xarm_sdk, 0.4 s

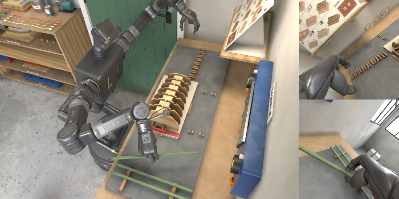R 532 -393 130, 12 3 -99, 44 -90 3, 6, tips 15 38 123, 23 58 125, 6 58 125, -10 42 56, -22 42 51. L 452 399 242, -2 3 -100, -100 0 2, 62, tips 15 -8 124, 24 -85 126, 7 -85 126, -10 -40 66, -21 -39 59. Base. Camera 755 -819 1071, -30 58 -76, 92 37 -8
right.set_servo_cartesian([531.7, -392.5, 129.6, 178.2, -7.0, 26.4])
right.set_gripper_position(49)
right.move_thumb(15.4, 37.7, 123.2)
right.move_index(23.4, 58.4, 124.9)
right.move_middle(6.2, 58.2, 124.5)
right.move_ring(-10.2, 42.0, 56.2)
right.move_little(-22.0, 42.1, 51.2)
left.set_servo_cartesian([451.8, 399.5, 242.5, 179.1, 2.0, -90.0])
left.set_gripper_position(548)
left.move_thumb(15.2, -8.0, 124.3)
left.move_index(24.0, -84.7, 125.6)
left.move_middle(6.6, -85.0, 125.6)
left.move_ring(-10.0, -40.4, 66.2)
left.move_little(-21.4, -38.5, 59.0)
base.move(0.0, 0.0, 0.0)

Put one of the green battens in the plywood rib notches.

right.set_servo_cartesian([530.5, -293.7, 165.6, 178.1, -5.3, 43.3])
right.set_gripper_position(0)
right.move_thumb(16.4, 48.5, 119.6)
right.move_index(22.4, 52.3, 122.7)
right.move_middle(5.6, 53.3, 122.1)
right.move_ring(-10.6, 41.8, 56.5)
right.move_little(-21.6, 41.9, 51.1)
left.set_servo_cartesian([451.9, 399.9, 242.2, 179.1, 1.9, -90.0])
left.set_gripper_position(552)
left.move_thumb(15.4, -8.1, 124.4)
left.move_index(24.0, -84.9, 125.6)
left.move_middle(6.6, -85.2, 125.7)
left.move_ring(-10.0, -40.5, 65.5)
left.move_little(-21.2, -38.6, 58.9)
base.move(-0.1, 0.0, 0.0)
